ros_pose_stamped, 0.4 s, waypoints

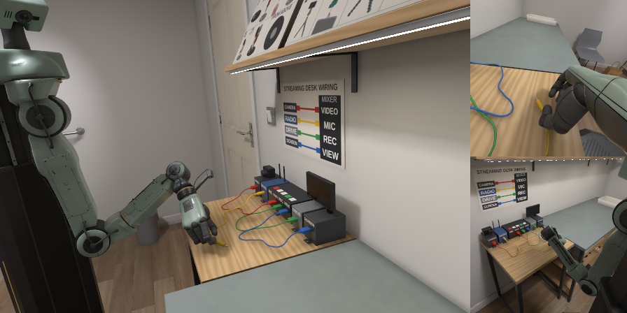R 469 202 26, 38 18 -91, 44 -90 0, 11, tips 23 35 128, 23 78 130, 8 52 89, -13 49 80. Base. Camera 939 -498 504, -45 86 -24, 89 44 -10
pose: {position: {x: 0.4692, y: 0.2016, z: 0.0255}, orientation: {x: -0.951, y: -0.221, z: -0.212, w: 0.047}}
gripper: {position: 0.0113}
thumb: {thumb_x: 0.0227, thumb_y: 0.0349, thumb_z: 0.1283}
index: {index_x: 0.0234, index_y: 0.0781, index_z: 0.1302}
middle: {middle_x: 0.0080, middle_y: 0.0524, middle_z: 0.0894}
ring: {ring_x: -0.0133, ring_y: 0.0486, ring_z: 0.0795}
base: {forward: 0.0000, left: 0.0000, turn_left: 0.000}

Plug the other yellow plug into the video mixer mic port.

pose: {position: {x: 0.4826, y: 0.2152, z: -0.0023}, orientation: {x: -0.960, y: -0.092, z: -0.265, w: 0.023}}
gripper: {position: 0.0115}
thumb: {thumb_x: 0.0226, thumb_y: 0.0351, thumb_z: 0.1283}
index: {index_x: 0.0234, index_y: 0.0779, index_z: 0.1302}
middle: {middle_x: 0.0079, middle_y: 0.0526, middle_z: 0.0888}
ring: {ring_x: -0.0133, ring_y: 0.0486, ring_z: 0.0796}
base: {forward: 0.0001, left: 0.0000, turn_left: 0.000}
